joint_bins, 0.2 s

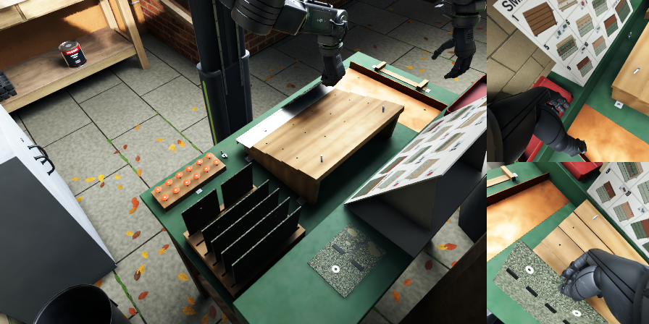R joints 80 7 -117 97 67 -63 97, 371 58 983, -50 0 -87, 86 6 -50, 0, tips 12 32 104, 20 43 105, 5 42 105, -9 36 47, -18 35 43. L joints 54 33 -46 57 62 -74 -7, 616 281 1036, -34 0 -94, -88 34 32, 60, tips 12 -3 105, 18 -75 105, 3 -76 105, -10 -76 102, -23 -76 91. Torso joints 925. Base. Camera 892 -677 1625, -53 38 -76, 65 75 -8

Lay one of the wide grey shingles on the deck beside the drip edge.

121 125 127 109 129 134 115 2 127 125 129 128 129 128 128 130 129 128 128 128 128 128 128 128 128 128 128 128 128 128 190 128 128 128 128 128 128 128 128 128 128 128 128 128 128 128 128 128 128 128
